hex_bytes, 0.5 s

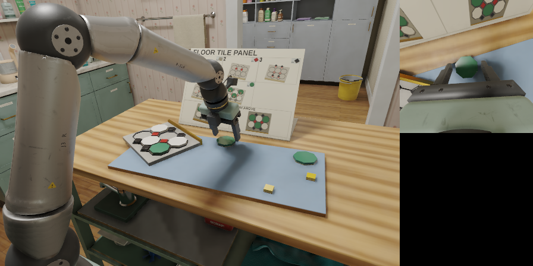R 59 369 711, 21 94 28, 81 0 -59, 70. Camera 411, -3 45 89, 100 7 0

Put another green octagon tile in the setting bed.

7E17FC8638008008005DB
